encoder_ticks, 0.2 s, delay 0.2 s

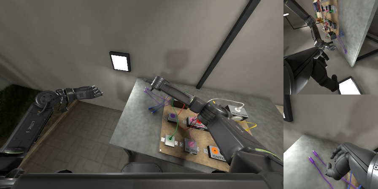R joints 55 23 -67 80 21 -70 92, 642 -82 84, 16 28 -95, 87 -49 0, 7, tips 14 25 91, 15 53 91, 5 36 63, -8 34 56, -18 33 50. L joints -2 51 8 121 -90 54 75, 492 261 219, 86 -13 -50, 15 99 0, 32, tips 12 -9 91, 13 -70 92, 6 -37 62, -8 -34 55, -18 -32 50. Torso joints 820. Base. Head 0 50. Camera 131 1 621, 64 0 -77, 0 -100 0
2671,2307,1290,2963,2291,1249,3099,7,14,25,91,15,53,91,5,36,63,-8,34,56,-18,33,50,2026,2625,2135,3420,1026,2661,2898,32,12,-9,91,13,-70,92,6,-37,62,-8,-34,55,-18,-32,50,820,0,0,2048,2049,2617

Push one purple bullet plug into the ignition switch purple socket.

2610,2211,1297,2841,2113,1285,3369,7,14,25,91,14,53,91,5,36,63,-9,34,55,-18,32,50,2026,2625,2135,3419,1026,2661,2897,32,13,-9,91,13,-70,92,6,-37,62,-8,-34,55,-18,-32,50,821,0,0,2048,2047,2618
